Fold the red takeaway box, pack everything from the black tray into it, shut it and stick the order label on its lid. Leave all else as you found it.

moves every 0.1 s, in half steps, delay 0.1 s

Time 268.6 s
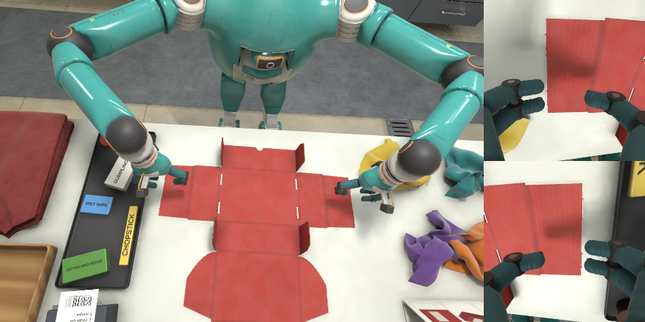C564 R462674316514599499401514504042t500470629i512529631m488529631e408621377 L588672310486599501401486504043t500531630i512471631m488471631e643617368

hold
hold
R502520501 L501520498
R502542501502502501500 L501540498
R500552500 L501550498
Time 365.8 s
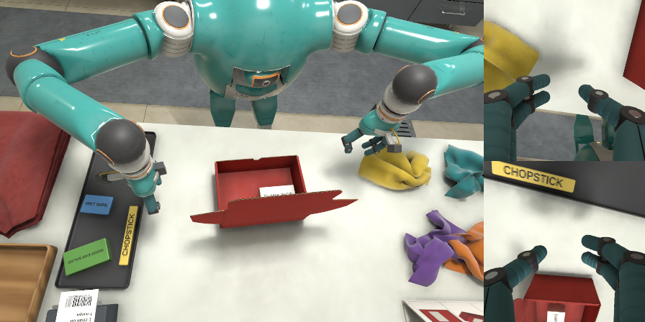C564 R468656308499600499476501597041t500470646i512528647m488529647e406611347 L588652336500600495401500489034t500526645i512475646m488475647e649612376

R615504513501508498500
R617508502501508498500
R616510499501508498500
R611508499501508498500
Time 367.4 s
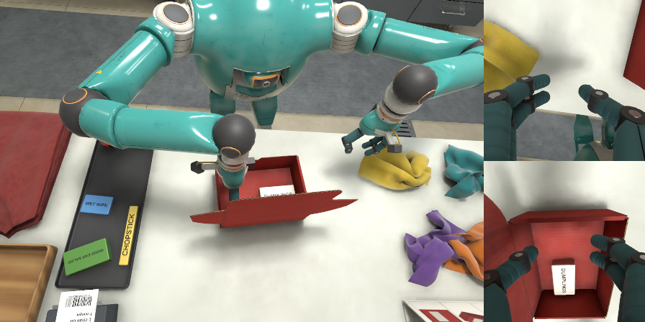C564 R498657309500600500484500599073t500454646i512544647m488544647e424614332 L588652335500600495401500489034t500526645i512475646m488475647e650611376

R377490500500490500500e405486569
R376492492500490500500
R378496480502490501500
R387502454500490503500
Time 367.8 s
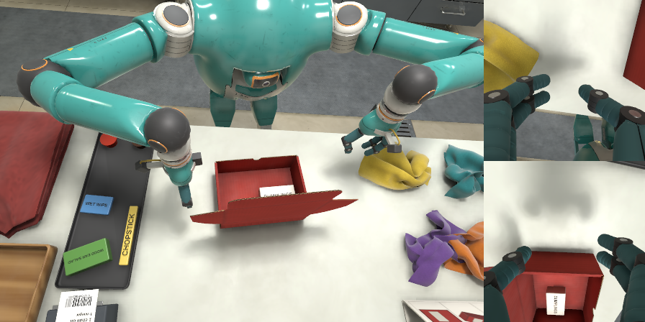C564 R470655308501600500477500597080t500451646i512548647m488548647e405611348 L588652336500600495401500489034t500526645i512475646m488475647e650611376

R397506433499492502500
R399510425499492502500
R400510423499490502500
R401510422499490502500
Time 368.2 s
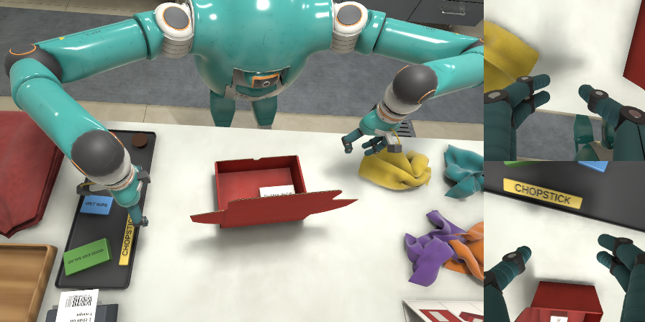C564 R444657291501600500469500595080t500451646i512548647m488548647e401613352 L588652335500600495401500489034t500526645i512475646m488475647e650611376

R401512422499490502500
R409512428499492502500
R421510436499492502500
R439506448
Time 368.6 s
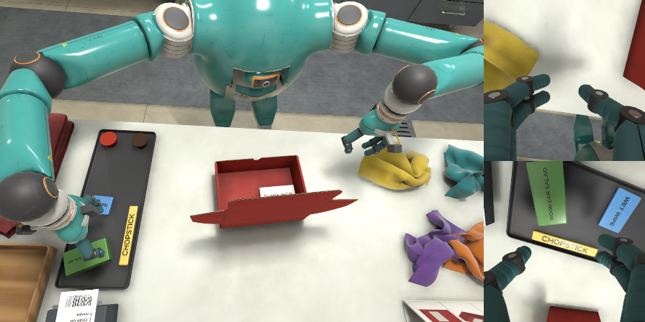C564 R426659277501600501464500593080t500451646i512548647m488548647e405615347 L588652335500600495401500489034t500526645i512475646m488475647e649611376

R459504465499496502500
R481502482
hold
hold
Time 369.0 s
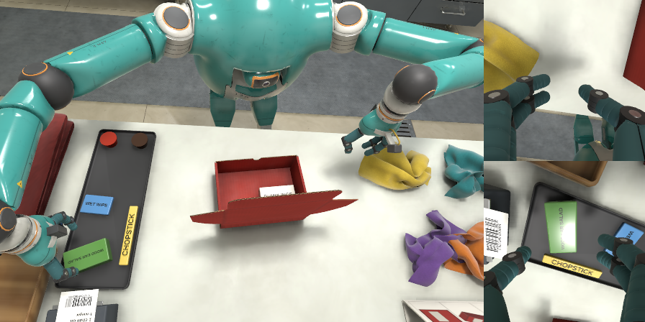C564 R419660271501600500461500592080t500451646i512548647m488548647e408616344 L588652335500600495401500489034t500526645i512475646m488475647e649611376

R500500500
R498504499
R498520499e496500502
R500540497
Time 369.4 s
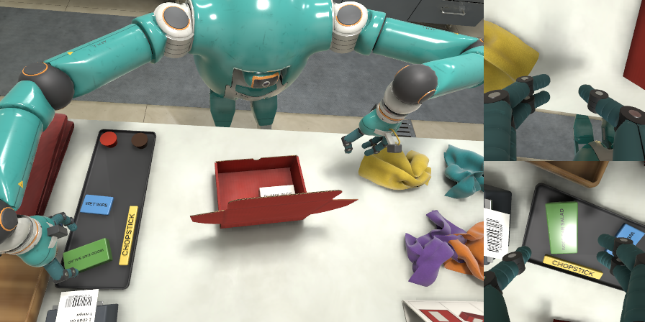C564 R418661271501600500461500592080t500451646i512548647m488548647e408616344 L588652336500600495401500489034t500526645i512475646m488475647e649611376

R500554497
R501562498
R501558498499502502500
R501552498
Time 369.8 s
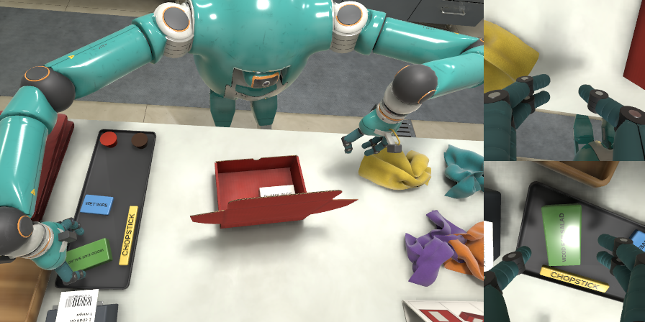C564 R418673270500600500461500592080t500451646i512548647m488548647e407620345 L588652335500600495401500489034t500526645i512475646m488475647e649611376

R500544500500500500500
R500536500
R500520500
R500506500
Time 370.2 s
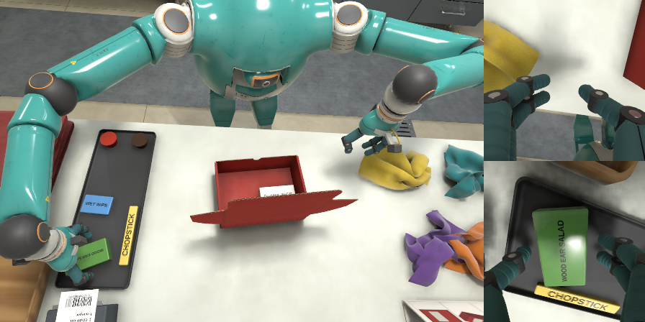C564 R419682270500600500462500592080t500451646i512548647m488548647e407623345 L588652335500600495401500489034t500526645i512475646m488475647e649611376

hold
hold
Rt500509500i500492500m500492500
Rt500513500i500488500m500488500
Ri500488500m500488500
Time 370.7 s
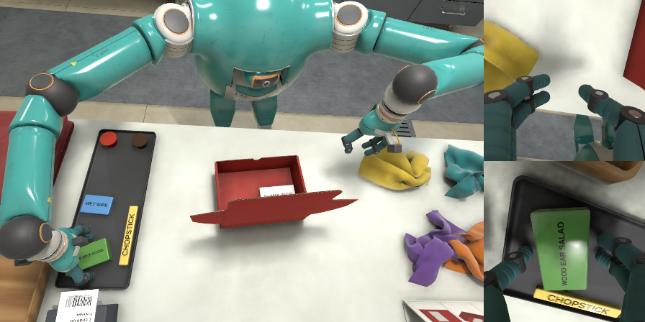C564 R418682270500600500462500592062t500460646i512539647m488539647e407623345 L588652335500600495401500489034t500526645i512475646m488475647e649611376

Rt500510500i500488500m500488500
Rt500502500i500498500m500498500
Rt500507499i500495499m500495499
Rt500513497i500491498m500492498
Rt500516496i500488498m500489498
Rm500489498
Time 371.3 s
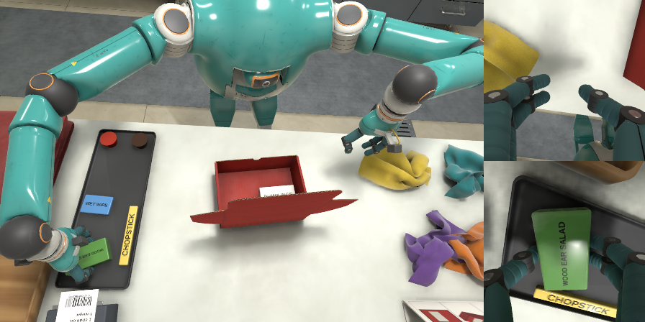C564 R418682270500600500462500592052t500465645i512534646m488534646e406623345 L588652335500600495401500489034t500526645i512475646m488475647e649611376

Rt500516497i500487498m500487498
hold
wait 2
R500474500
R502446501
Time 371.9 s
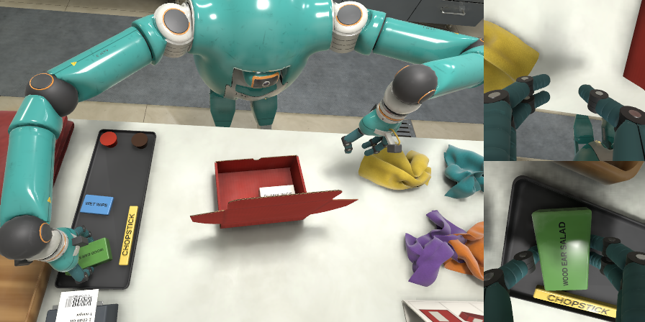C564 R418682270500600500462500592051t500466646i512533647m488534647e407623345 L588652335500600495401500489034t500526645i512475646m488475647e649611376

R505426504
R514422512
R541434532500504500500
R568454553500506500500
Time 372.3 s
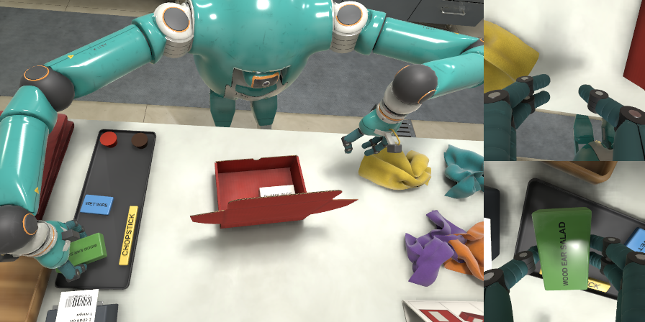C564 R423665274500600499463501593051t500466646i512533647m488533647e405617346 L588652335500600495401500489034t500526645i512475646m488475647e649611376

R582470564501508498500
R590480571501508498500
R591484572503508500500
R593484573501510498500e496486507
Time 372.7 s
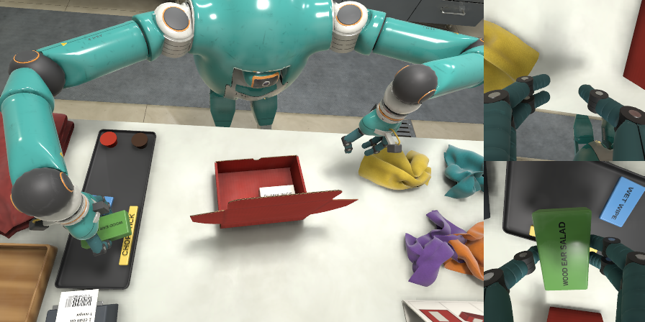C564 R439660287500600499467501595051t500466646i512533647m488533647e402614351 L588652335500600495401500489034t500526645i512475646m488475647e649611376

R593484573501510498500e500486503
R594486572501508498500e509488492
R598488564503508497500
R602490555503508497500
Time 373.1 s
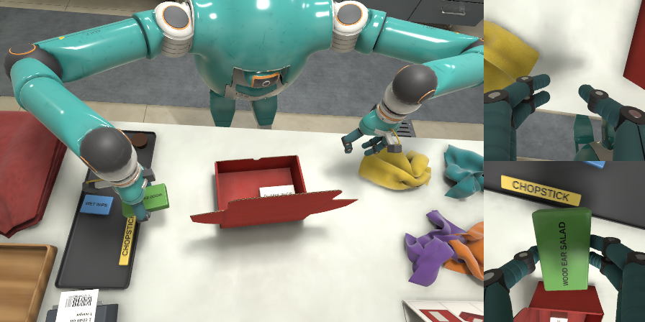C564 R459656303499600499474501597051t500466646i512533647m488533647e403611350 L588652336500600495401500489034t500526645i512475646m488475647e649611376

R609496535501508498500
R615504516503508500500
R617508505503508500500
R616508499501508498500
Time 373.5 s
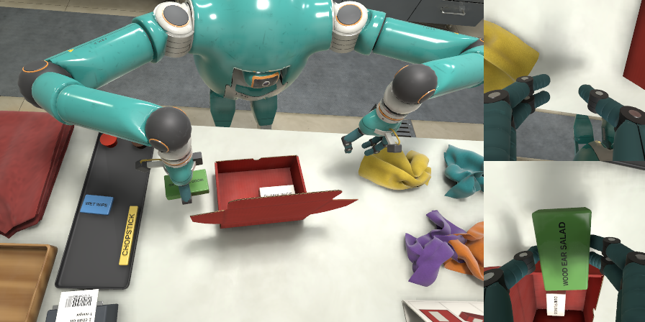C564 R484656310499600500480500598051t500466646i512533647m488533647e418614336 L588652335500600495401500489034t500526645i512475646m488475647e649611376

R609508498500508497500e587500450
R598508499500508497500
R579506499500506500500
R554506498500504500500
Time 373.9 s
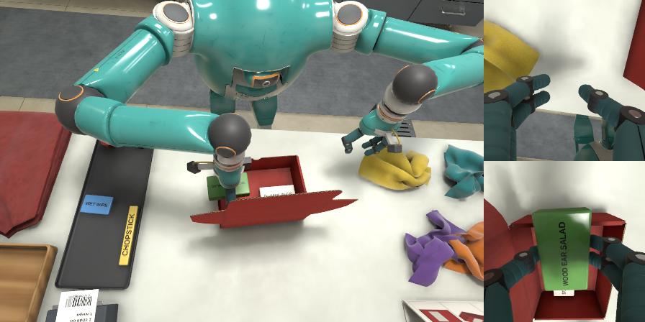C564 R508658309499600500486500599051t500466646i512533647m488533647e437614327 L588652336500600495401500489034t500526645i512475646m488475647e649611376

R527502499
R507500501
hold
hold
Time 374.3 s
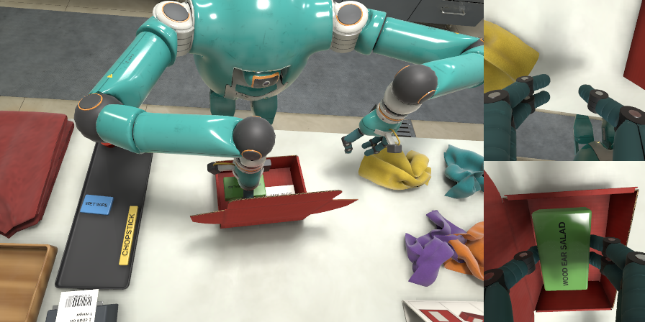C564 R512659309500600500487500599051t500466646i512533647m488533647e440614325 L588652336500600495401500489034t500526645i512475646m488475647e649611376

R500522500
R500546500
R498558499
R498560499
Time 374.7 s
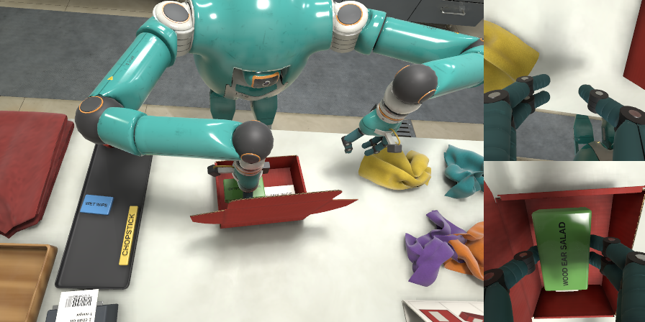C564 R512665309500600500487500599051t500466646i512533647m488533647e439619325 L588652335500600495401500489034t500526645i512475646m488475647e650611376

R500558500
R500554500
R500548500
R500540500
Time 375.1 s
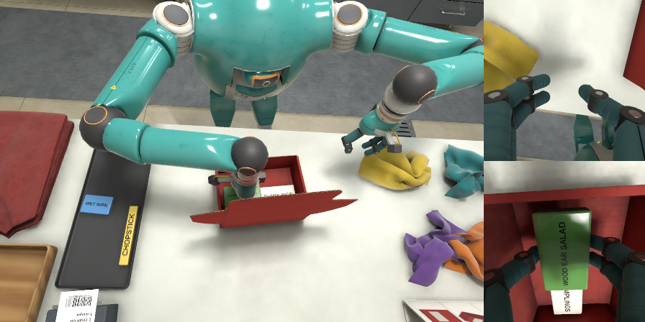C564 R512678309500600500487500599051t500466646i512533647m488533647e438625325 L588652335500600495401500489034t500526645i512475646m488475647e650611376

R500524500
hold
hold
hold
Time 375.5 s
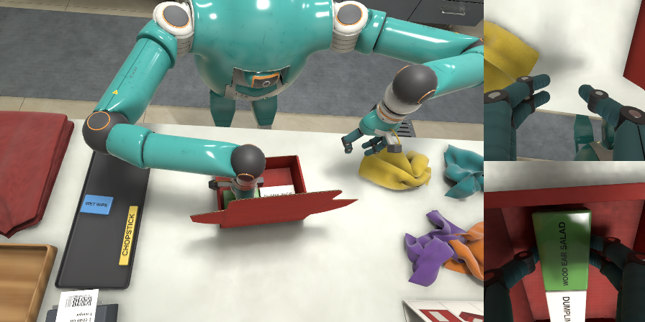C564 R512682309500600500487500599052t500465646i512534647m488534647e438627325 L588652335500600495401500489034t500526645i512475646m488475647e650611376

hold
Rt500512497i500490498m500490498
Rt500504500i500497500m500497500
Rt500499500i500501500m500501500
Rt500498500i500502500m500502500
Rt500497500i500503500m500503500
Rt500496500i500504500m500504500
Rt500494500i500506500m500506500
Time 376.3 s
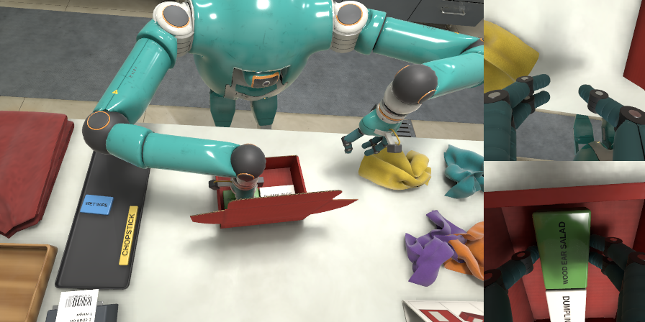C564 R512682309500600500487500599060t500461646i512538647m488538647e438627325 L588652335500600495401500489034t500526645i512475646m488475647e649611376

Rt500496500
hold
hold
R500496500
R500474500
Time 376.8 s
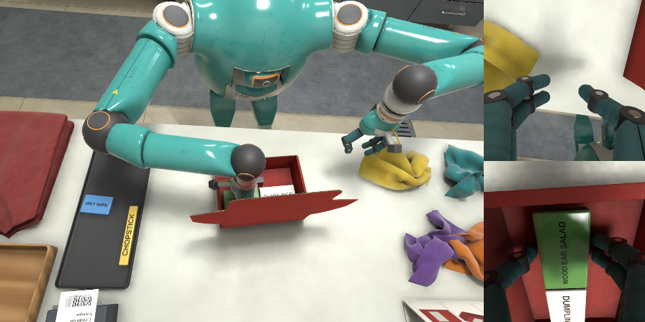C564 R512682309500600500487500599066t500458646i512541647m488541647e438627325 L588652335500600495401500489034t500526645i512475646m488475647e649611376

R500446500
R502418501
R495402503
R460414510500506500500
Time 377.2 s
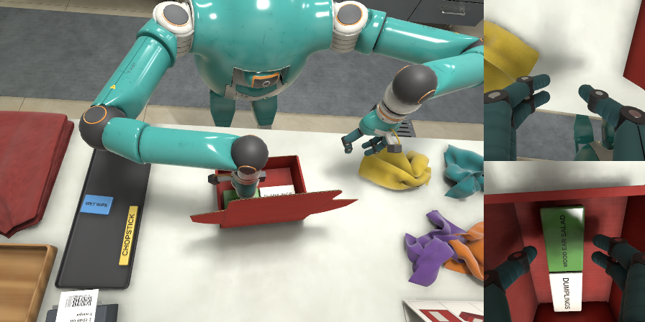C564 R511665309500600500487500599067t500458646i512541647m488541647e438618325 L588652335500600495401500489034t500526645i512475646m488475647e649611376

R422436515500518500500
R393464509502544501500e409470546
R381486498503568500500
R376496495501578498500
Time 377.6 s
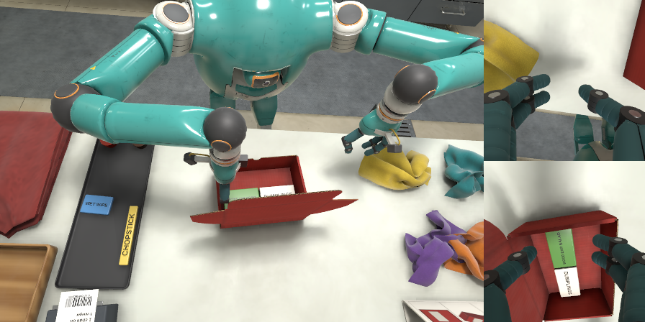C564 R493656311500600500512500599067t500458646i512541647m488541647e420612335 L588652335500600495401500489034t500526645i512475646m488475647e650611376

R376496489500582500500
R380502474502584501500
R390512457503584500500
R400520436500582500500
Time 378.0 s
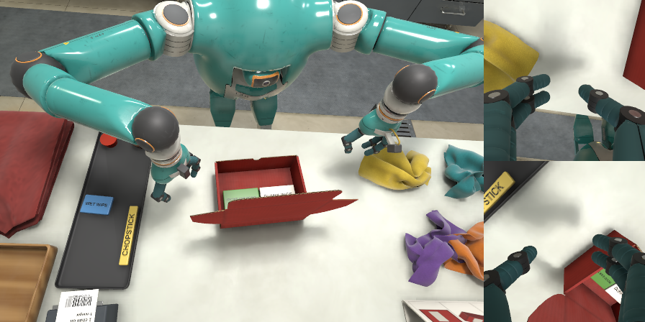C564 R467656307500600500568500573067t500458646i512541647m488541647e404610349 L588652336500600495401500489034t500526645i512475646m488475647e650611376

R407526424500580500500
R417528425500574500500
R428524434500566500500
R445518448499552502500
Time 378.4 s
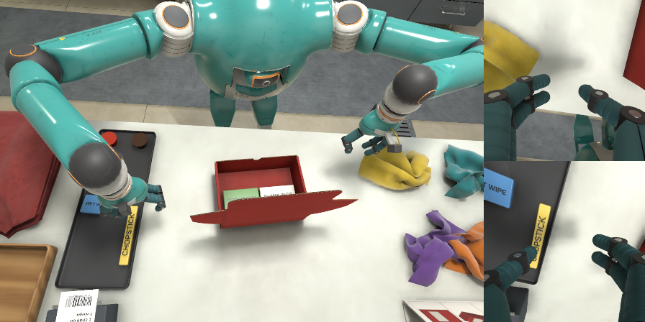C564 R445662289501600500599499516067t500458646i512541647m488541647e402613351 L588652335500600495401500489034t500526645i512475646m488475647e650611376

R463514463499534502500
R480508480499516502500
hold
hold
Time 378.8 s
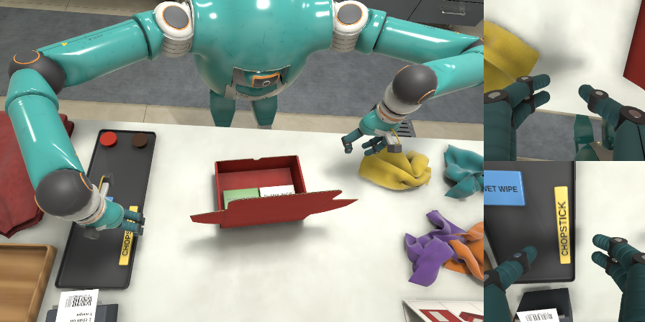C564 R440664284500600500600500500067t500458646i512541647m488541647e403614350 L588652335500600495401500489034t500526645i512475646m488475647e650611376

R502500501500500500500
R497504500t500504500i500496500m500496500
R483524501t500512500i500488500m500488500e494500508
R468546504t500512500i500488500m500488500e486502517
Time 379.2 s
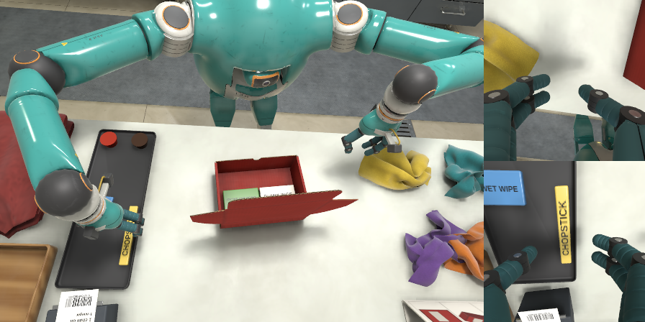C564 R438667284500600500600500499058t500462646i512537647m488537647e402614350 L588652335500600495401500489034t500526645i512475646m488475647e650611376

R468558504500498500500t500503499i500497499m500497499
R472560502t500512497i500490498m500490498
R484554500t500505499i500497499m500497499
R494542500t500513497i500490498m500490498
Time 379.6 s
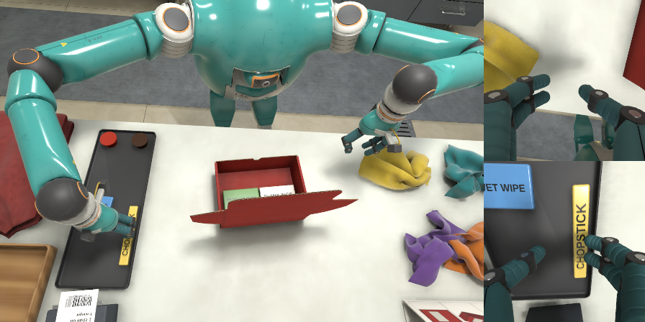C564 R433678285500600500600500500039t500473644i512528646m488528646e400617353 L588652335500600495401500489034t500526645i512475646m488475647e649611376

R492524501t500497501i500501501m500501501
R482508500
R473508501i500503502m500504502
R472510499500500503500i500501502
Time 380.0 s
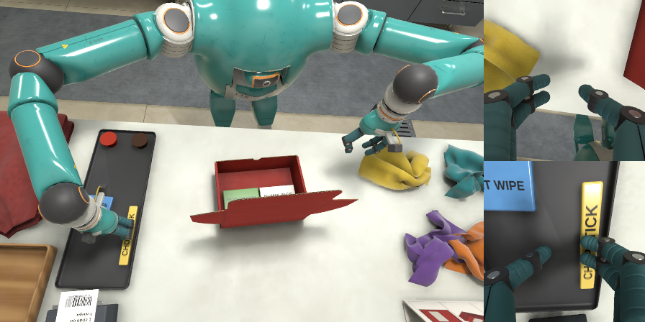C564 R431681285501600500600499500039t500473645i512529646m488528646e399617354 L588652336500600495401500489034t500526645i512475646m488475647e650611376

R470510501
R472510502i500498501
R477504502i500496500m500499500
R492492501
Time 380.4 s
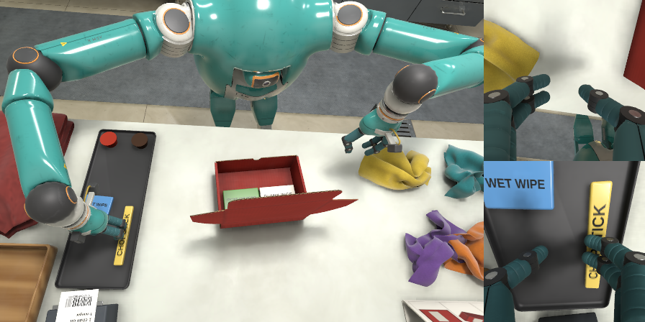C564 R425681285501600500600499500041t500471645i512530647m488529647e398617355 L588652336500600495401500489034t500526645i512475646m488475647e649611376

R513472500
R531464500
R535468499
R533476499
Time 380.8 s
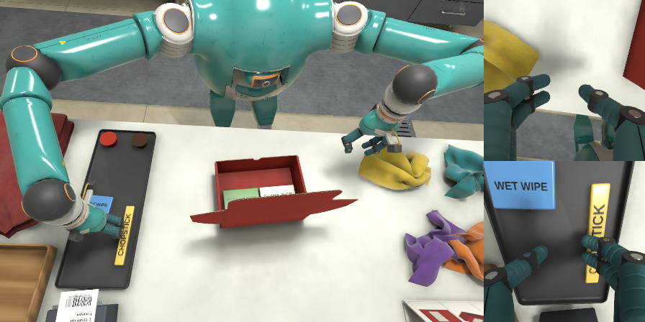C564 R430675285500600500600500500040t500471645i512528647m488529647e399615354 L588652336500600495401500489034t500526645i512475646m488475647e649611376

R518488500
R504496501
hold
R500500500
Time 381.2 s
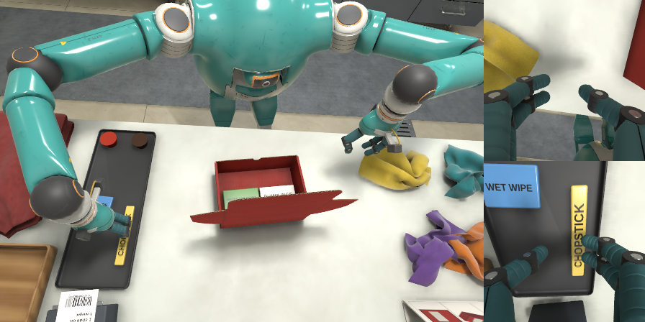C564 R432673285500600500600500500040t500471645i512528647m488529647e400615353 L588652336500600495401500489034t500526645i512475646m488475647e649611376

R500504500
R492518501500502500500
R485532503500504500500
R489538501500504500500
R494536500
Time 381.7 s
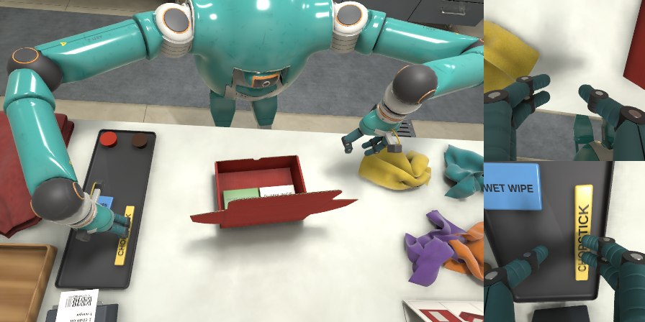C564 R430679285500600500600500498040t500471645i512528647m488529647e399617354 L588652336500600495401500489034t500526645i512475646m488475647e649611376

R492522501
R482512500
R476512501m500499500
R475510502
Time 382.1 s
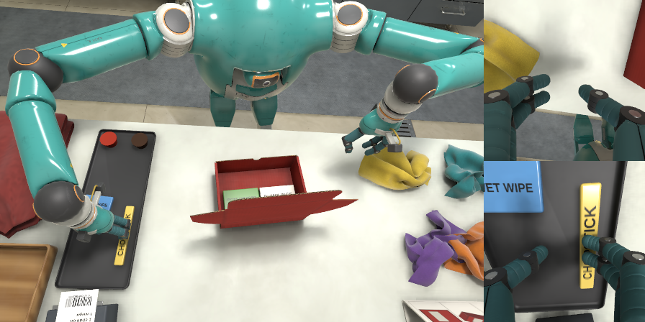C564 R428681285501600500600499498041t500471645i512529646m488530647e398617355 L588652336500600495401500489034t500526645i512475646m488475647e650611376

R480502502
R492492501
R511478499i500498500
R528468501
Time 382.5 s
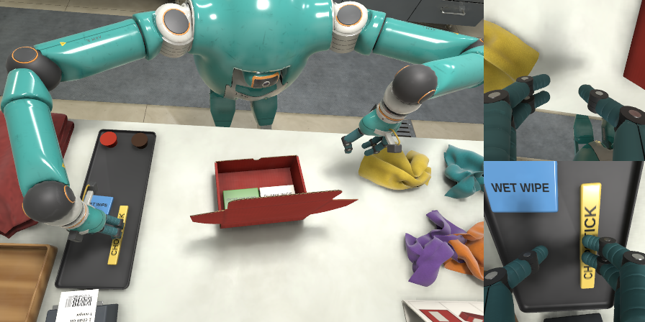C564 R426678285500600500600500498040t500471645i512528647m488528647e398616355 L588652335500600495401500489034t500526645i512475646m488475647e649611376

R534470500500500500500
R531476497
R518488500
hold
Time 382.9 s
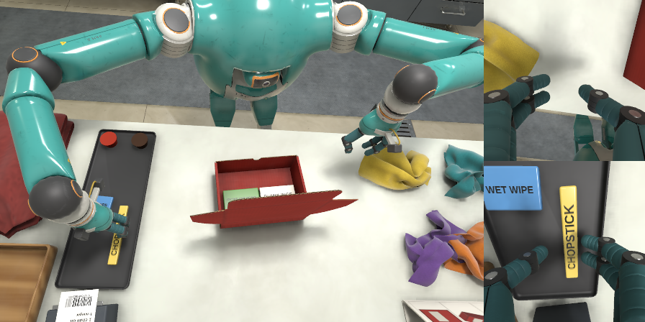C564 R432673285500600500600500498040t500471645i512528647m488528647e400616353 L588652335500600495401500489034t500526645i512475646m488475647e649611376

R500498500
hold
hold
hold
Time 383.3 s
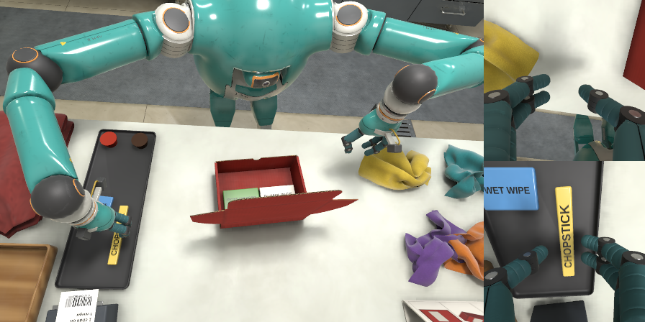C564 R432673285500600500600500498040t500471645i512528647m488528647e400615353 L588652335500600495401500489034t500526645i512475646m488475647e649611376

R494524500t500497500i500503500m500503500
R489548501500498500500e497506503
R490552499
R496542499
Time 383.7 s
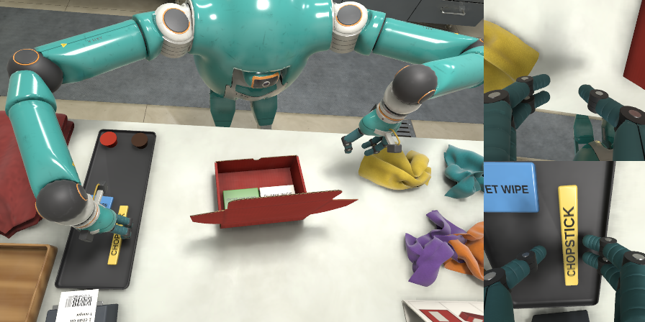C564 R431682285500600500600500499045t500469645i512530647m488531647e399617354 L588652335500600495401500489034t500526645i512475646m488475647e649612376

R500526500
hold
hold
Rt500499501
Rt500503500i500497500m500496500
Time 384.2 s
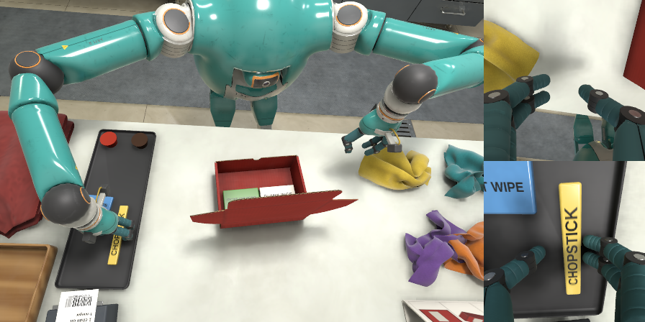C564 R431683285500600500600500499045t500468645i512530646m488530646e399618354 L588652336500600495401500489034t500526645i512475646m488475647e649611376

R499504502t500511500i500489500m500488500
R499500502
Rt500511500i500489500m500488500
R500500500t500511500i500489500m500490500
Rt500503500i500498500m500498500
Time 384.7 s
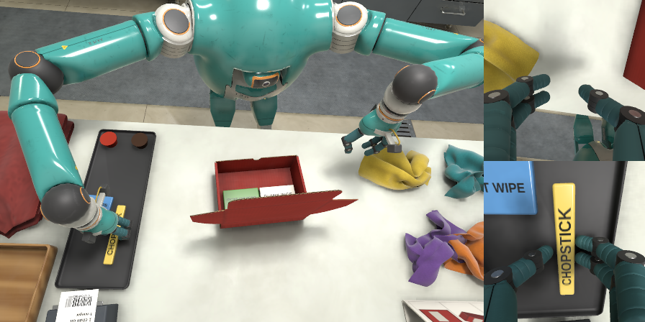C564 R431683285500600500600500499021t500480645i512518646m488518647e399618354 L588652336500600495401500489034t500526645i512475646m488475647e649611376

Rt500505498i500497499m500496498
Rt500507496i500496497m500494497
R500496500t500507497i500495498
R500472500t500508497i500494498m500493498
